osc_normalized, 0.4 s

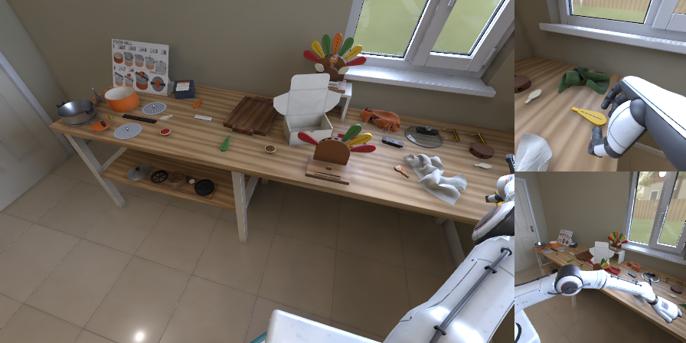R 789 -576 873, 49 -6 -87, 1 -100 7, 30, tips 23 31 156, 23 102 158, 9 62 105, -14 57 94, -30 56 85. Base. Camera 20 177 1600, 66 19 -72, 28 -96 0

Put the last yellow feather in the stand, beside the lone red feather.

[-0.045, -0.074, -0.031, 0.051, -0.017, -0.126, 0.55, 0.000, 0.000, 0.000, 0.000, 0.000, 0.000, 0.000, 0.000, 0.000, 0.000, 0.000, 0.000, 0.000, 0.000, 0.000, 0.000, 0.000, 0.000]
